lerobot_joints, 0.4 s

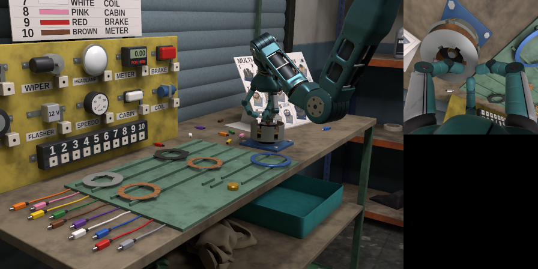R joints 15 16 112 -36 -103 -124, 458 -159 97, 12 1 -99, -9 100 0, 22, tips 0 -22 137, 16 9 136, -16 9 136. Torso joints 728. Base. Camera -205 1055 414, 57 -78 -26, -80 -60 1
{"j1.pos": 14.7, "j2.pos": 16.0, "j3.pos": 111.8, "j4.pos": -36.2, "j5.pos": -103.1, "j6.pos": -123.7, "grip.pos": 15, "thumb_x.pos": 0.0, "thumb_y.pos": -21.6, "thumb_z.pos": 136.5, "index_x.pos": 15.6, "index_y.pos": 9.0, "index_z.pos": 136.0, "middle_x.pos": -16.0, "middle_y.pos": 9.2, "middle_z.pos": 135.9, "t1.pos": 728.1, "forward.pos": 0.0, "left.pos": 0.0, "turn_left.pos": 0.0}

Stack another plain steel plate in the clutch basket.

{"j1.pos": 15.4, "j2.pos": 15.7, "j3.pos": 110.9, "j4.pos": -36.1, "j5.pos": -102.2, "j6.pos": -123.0, "grip.pos": 5, "thumb_x.pos": 0.0, "thumb_y.pos": -18.0, "thumb_z.pos": 134.2, "index_x.pos": 13.6, "index_y.pos": 6.0, "index_z.pos": 134.1, "middle_x.pos": -13.1, "middle_y.pos": 5.3, "middle_z.pos": 133.3, "t1.pos": 728.1, "forward.pos": 0.0, "left.pos": 0.0, "turn_left.pos": 0.0}
